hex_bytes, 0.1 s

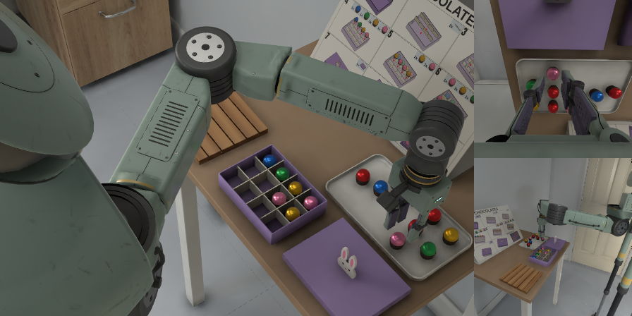R 291 992 682, 0 100 0, -58 -1 82, 31. Base. Camera 1054, 0 76 64, 100 0 0

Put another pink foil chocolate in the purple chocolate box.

8017FC80E800800800BEE800800800
